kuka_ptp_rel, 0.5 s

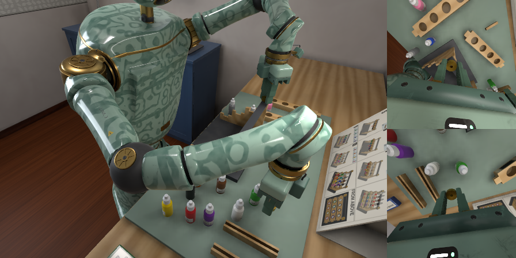R joints 92 28 -62 73 123 -136 -82, 625 -211 908, 1 0 -100, 13 99 0, 23. L joints 136 27 -111 100 146 -97 141, 500 106 988, 0 0 -100, 71 -70 0, 23. Torso joints 210. Base. Camera 617 -545 1347, -40 67 -63, 85 52 2

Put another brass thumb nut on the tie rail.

R: PTP_REL {A1 10.67, A2 1.59, A3 -7.63, A4 15.61, A5 17.64, A6 -3.55, A7 -12.67}
R: GRIP(15.4)
L: PTP_REL {A1 0.19, A2 0.05, A3 0.04, A4 0.02, A5 0.16, A6 -0.12, A7 0.03}
L: GRIP(15.6)
SET_torso({t1 -1.1})
